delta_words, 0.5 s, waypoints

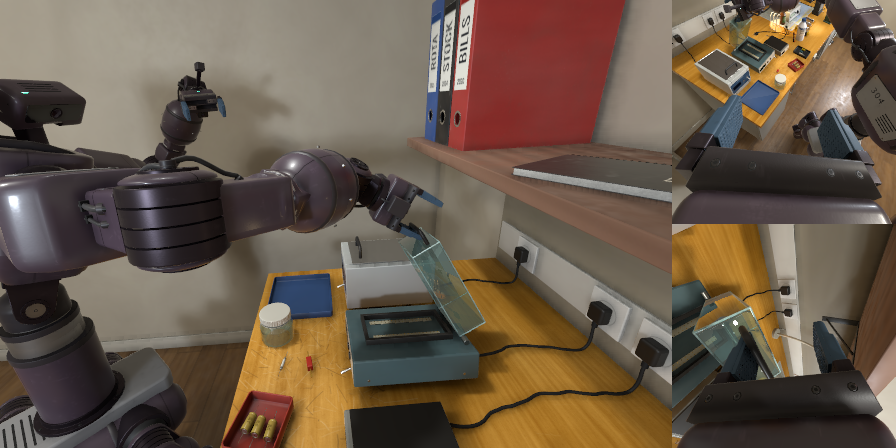R 170 230 601, 87 50 4, 49 -87 7, 66. L -403 13 1026, 47 42 -78, -87 4 -50, 94. Camera 1320, -2 37 93, 100 5 0

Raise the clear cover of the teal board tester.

R left 97 down 42 away 77 tipaway 2 cw 1 tipleft 13 open 28 L right 5 away 1 tipaway 0
